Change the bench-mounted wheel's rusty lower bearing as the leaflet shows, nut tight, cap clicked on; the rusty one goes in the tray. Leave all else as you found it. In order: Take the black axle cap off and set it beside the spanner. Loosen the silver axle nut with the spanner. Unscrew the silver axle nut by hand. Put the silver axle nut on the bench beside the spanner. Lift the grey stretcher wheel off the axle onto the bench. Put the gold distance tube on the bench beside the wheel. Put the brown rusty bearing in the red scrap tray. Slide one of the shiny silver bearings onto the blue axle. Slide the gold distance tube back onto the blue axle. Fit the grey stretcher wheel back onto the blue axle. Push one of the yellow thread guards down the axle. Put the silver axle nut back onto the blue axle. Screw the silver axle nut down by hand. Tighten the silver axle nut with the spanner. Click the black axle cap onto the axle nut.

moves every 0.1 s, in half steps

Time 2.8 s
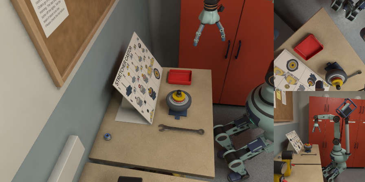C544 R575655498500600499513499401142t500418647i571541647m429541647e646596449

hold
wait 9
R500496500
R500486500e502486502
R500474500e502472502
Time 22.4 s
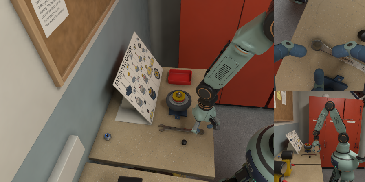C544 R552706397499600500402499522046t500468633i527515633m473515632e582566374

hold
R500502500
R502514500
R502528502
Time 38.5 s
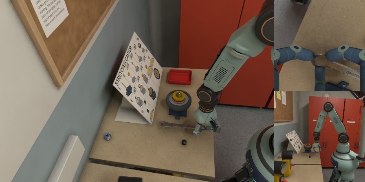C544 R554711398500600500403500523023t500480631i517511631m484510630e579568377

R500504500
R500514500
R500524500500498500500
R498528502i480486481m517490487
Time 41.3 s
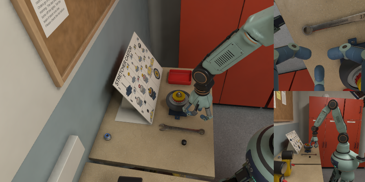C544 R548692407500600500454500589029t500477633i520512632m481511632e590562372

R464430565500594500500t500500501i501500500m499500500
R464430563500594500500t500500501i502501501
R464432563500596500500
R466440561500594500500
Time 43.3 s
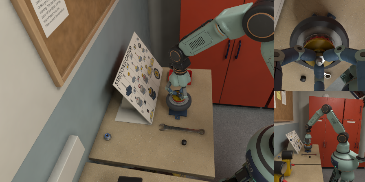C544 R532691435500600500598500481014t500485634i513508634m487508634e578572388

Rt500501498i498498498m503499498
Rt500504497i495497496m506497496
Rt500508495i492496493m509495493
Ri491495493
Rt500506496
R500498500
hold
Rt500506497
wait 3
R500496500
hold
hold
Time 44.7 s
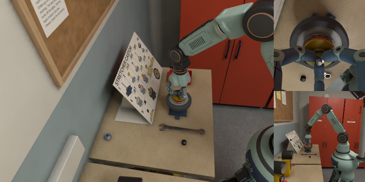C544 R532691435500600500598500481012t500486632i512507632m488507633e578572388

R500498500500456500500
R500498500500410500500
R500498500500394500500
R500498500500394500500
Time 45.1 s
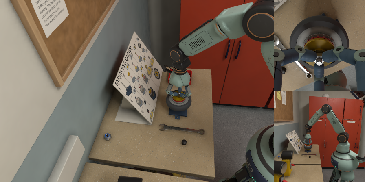C544 R532691435500600500594500533012t500486632i512507632m488507633e578572388

R500498500500392500500
R500498500502392500500
R500498500502392500500
R500498500500394498500
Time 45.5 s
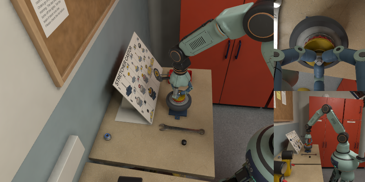C544 R532691435500600501540500592012t500486632i512507632m488507633e578572388

R500498500500394498500
R500498500500394500500
R500498500500392500500
R500498500500394498500
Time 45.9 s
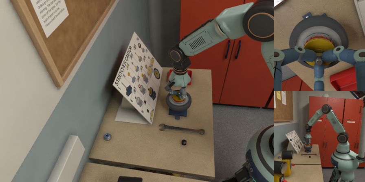C544 R532691435500600500461500592012t500486632i512507632m488507633e578572388

R500498500500392498500
R500498500500394500500i492495494m509494493
R500498500500394500500
R500498500502394500500
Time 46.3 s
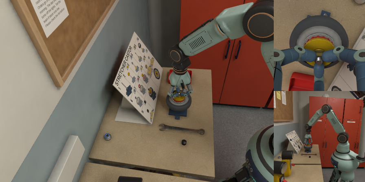C544 R532691435500600500406500534012t500486632i512507632m488506633e578572388

R500498500502392500500
R500498500500392500500
R500498502500394498500
R500498502500392498500
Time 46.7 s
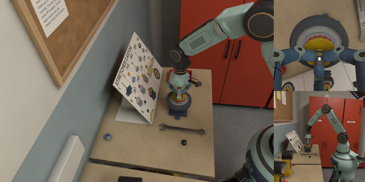C544 R532691435500600500406500465012t500486633i512507632m488506633e578572388

R500498500500392500500
R500498500502392500500
R500498502502394500500
R500498502500394500500
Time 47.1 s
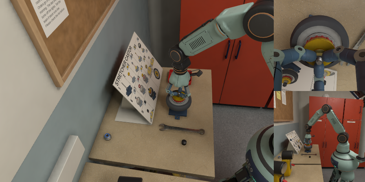C544 R532691435500600500471500404012t500486632i512507632m488506633e578572388

R500498502500392500500
R500498500500396500500t500504497i494496496m507496495
R500498500500420500500t500501499i498498498m502498498
R500498502502450500500t500499500i501501500m499501500
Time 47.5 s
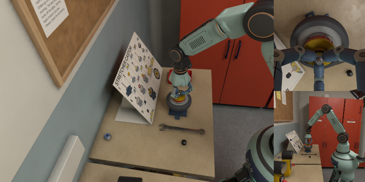C544 R532691435500600499543500410012t500485633i512507632m487506633e578572388

R500498500502476500500t500497500i503502500m497502500
R500498500500494500500t500495500i504502500m496502500
R500500500498516500500
R500502500500538500500i503501500m498502500
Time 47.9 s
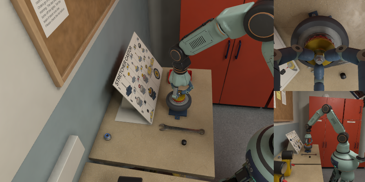C544 R532690435500600500548500412021t500481633i515509632m484508633e579572388

R500502500500568500500
R500500500500592500500
R500500500498602500500
R500500500498604500500
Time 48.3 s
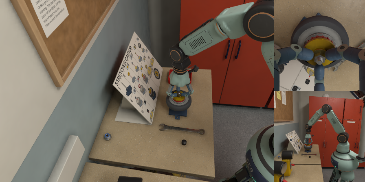C544 R532690435500600500488500401023t500480633i517510632m483510633e578572388

R500500500500604500500
R500500500500602500500
R500500500500604502500
R500500500500602500500
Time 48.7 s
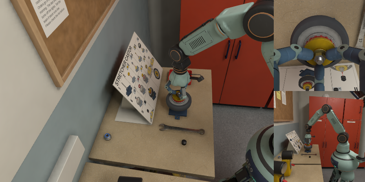C544 R532690435500600500420500440023t500480633i517510632m483510633e579572388

R500500500500602500500
R500500500500604500500
R500498500498604502500
R500500500498602502500
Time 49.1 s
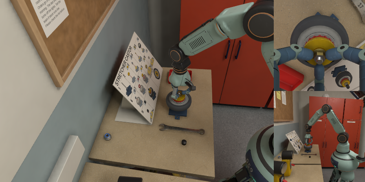C544 R532690435500600500401500513023t500480633i517510632m483510633e579572388

R500500500500604500500
R500500500500604500500
R498500500500604500500
R500500500500602500500
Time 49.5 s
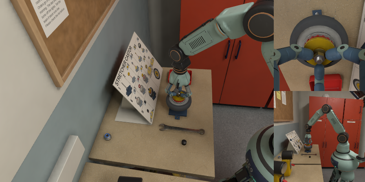C544 R532690435500600500440500580023t500480633i517510632m483510633e578572388

R500500500500604502500
R500500500500604502500
R500500500498604502500
R500500500498602500500
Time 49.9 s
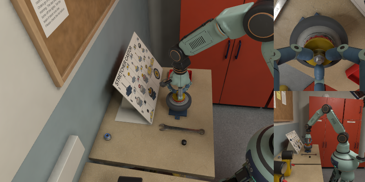C544 R532690435500600500515500599023t500480633i517510632m483510633e578572388

R500500500500602500500
R500500500500604500500
R500500500500604500500
R500500500500604500500t500506500i496498500m505497500
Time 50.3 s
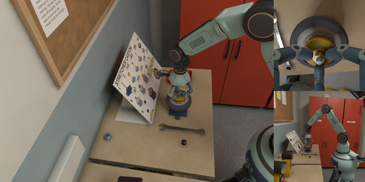C544 R532690435500600500581500559023t500480633i517510632m483510633e578572388

R500500500500602502500
R500500500500596502500i496498500
R500500500500560500500t500499500i496497500m500500499
R500500500500520500500i496497500
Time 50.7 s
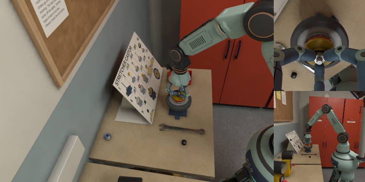C544 R532690435500600500600500499015t500485633i513508633m486508633e578572388

Rt500500499i499500500m502499499
Rt500504498i497498497m506497497
Rt500506497i494497495m509495495
R500500500500492498500
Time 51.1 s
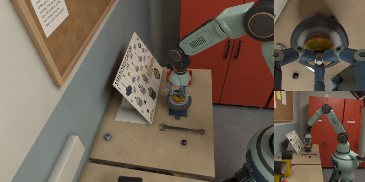C544 R532690435500600500600500497013t500485632i512507632m487507632e579572388

R500500500500456498500m506496496
R500500500500418500500
R500500500500400500500m507496496
R500500500500398500500t500505497m508495495
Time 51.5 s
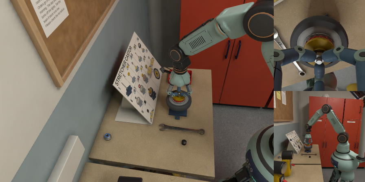C544 R532690435500600500588500548012t500486632i512507632m488507632e578572388

R500500500500398500500i493496495
R500500500500396500500t500506497i492496495m509495494
R500500500502396500500
R500500500502398500500
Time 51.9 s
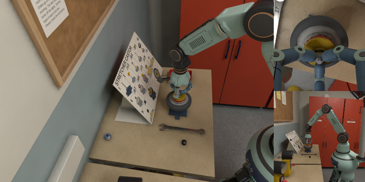C544 R532690435500600500528500596012t500486632i512507632m488507632e579572388

R500500500500398498500
R500500500500396498500
R498502500500396500500
R500502500500396500500
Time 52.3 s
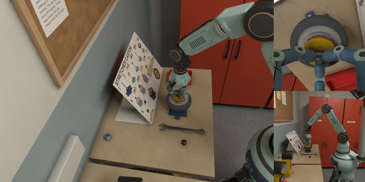C544 R532690435500600500452500588011t500486632i512507632m488507632e579572388

R500500500500396500500
R500502500500396498500
R500502500500398498500
R500500500500396500500
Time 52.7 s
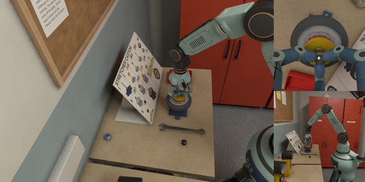C544 R532690435500600500407500537011t500486632i512507632m488508632e579572388

R500502500500396500500
R500502500502396500500
R500500500502396500500
R500502500500396498500
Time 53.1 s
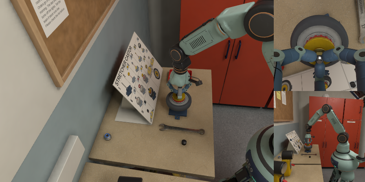C544 R532690435499600500413500451011t500486632i512507632m488507632e579572388

R500502500500398498500
R500502500502398500500
R500502500502396500500
R500502500500396500500
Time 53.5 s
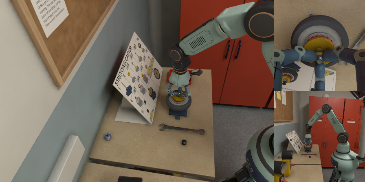C544 R532690435500600500464500407011t500486632i512507632m488508632e579572388

R500502500500398500500
R500502500500400500500t500504497i494498497m506495496
R500502500500422498500t500501499i498499499m502498499
R500502500502448500500t500499500i501500500m499501500
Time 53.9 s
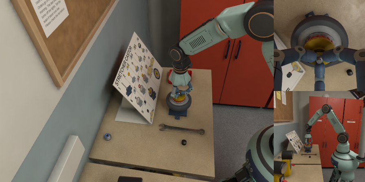C544 R532690435500600499537500407012t500486632i512507632m488507632e579572388

R500502500502476500500t500497500i503502500m497502500
R500502500500496500500t500495500i505502500m496503500
R498502500500516500500i504502500
R498500502500538500500
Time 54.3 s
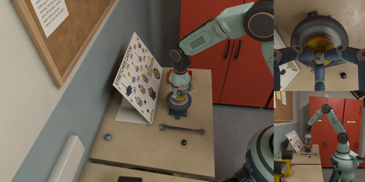C544 R532690435500600500548500412020t500482632i516509632m485510632e579572388

R500498500500566500500m498501500
R500500500500590502500
R500500500500602502500i500501500m499500500
R500500500498604500500
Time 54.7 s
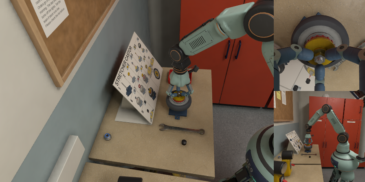C544 R532690435500600500486500401023t500481632i517509632m483510632e579572388

R500500500498602500500
R500500500500604500500
R500500500500602500500
R500500500500602500500
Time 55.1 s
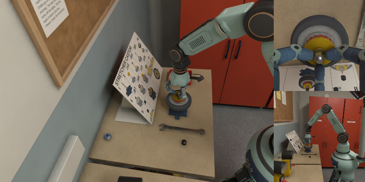C544 R532690435500600500420500439023t500480632i517510632m483510632e579572388

R500500500500604500500
R500500500500604502500
R500500500500604502500
R500500500498604500500
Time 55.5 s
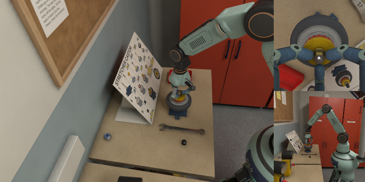C544 R532690435500600501401500514023t500480632i517510632m483510632e579572388

R500502500498604500500
R500502500500604502500
R500500500500604502500
R500498500500602500500
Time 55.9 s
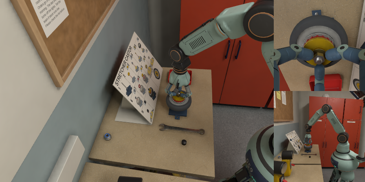C544 R532690435500600500440500580023t500480632i517510632m483510632e579572388

R500500500500604500500
R500502500500604500500
R500500500498604502500
R500500500500602502500
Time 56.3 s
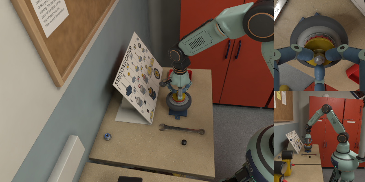C544 R532690435500600500516500599023t500480632i517510632m483510632e578572388

R500500500500602500500
R500500500500602500500
R500500500500604502500
R500500500500602502500t500505500i496498500m504497500
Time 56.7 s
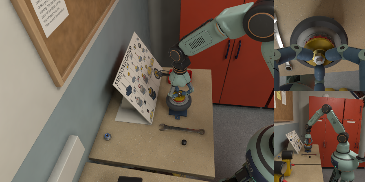C544 R532690435500600500581500558023t500480632i517510632m483510632e578572388

R500500500498602500500
R500500500498596500500
R500500500500560500500t500504500i496497500m504498500
Rt500498500i496497500m500501500
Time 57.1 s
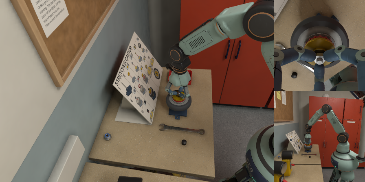C544 R532690435500600500600500498015t500485632i513508632m486508633e578572388

R500500500500502500500t500500499i499499499m502499499
R500502500500500500500t500502498i496498497m504497497
R500502500i496498496m505497496
Rm504497497
